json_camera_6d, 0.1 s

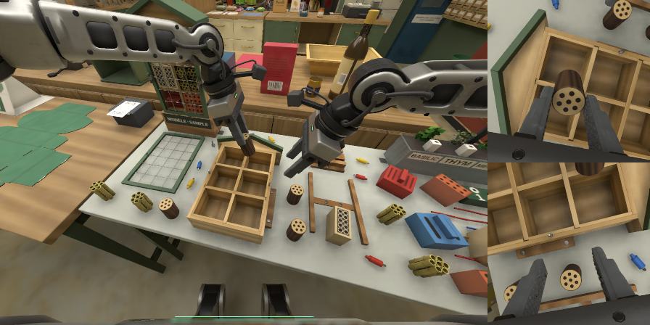R 116 2 396, -36 54 76, 25 -72 64, 52. L -4 -72 434, 34 67 66, -18 73 -65, 35. Base. Head 0 49. Camera 443, 0 -66 -75
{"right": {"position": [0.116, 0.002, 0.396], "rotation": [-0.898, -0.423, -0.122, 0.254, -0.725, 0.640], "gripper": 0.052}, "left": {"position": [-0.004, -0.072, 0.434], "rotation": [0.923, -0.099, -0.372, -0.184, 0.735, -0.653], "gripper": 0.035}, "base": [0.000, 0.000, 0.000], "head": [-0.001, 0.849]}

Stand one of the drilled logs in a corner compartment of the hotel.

{"right": {"position": [0.129, 0.017, 0.400], "rotation": [-0.946, -0.324, 0.021, 0.263, -0.725, 0.637], "gripper": 0.052}, "left": {"position": [-0.009, -0.080, 0.446], "rotation": [0.973, 0.012, -0.229, -0.163, 0.740, -0.653], "gripper": 0.027}, "base": [0.000, 0.000, 0.000], "head": [-0.001, 0.847]}
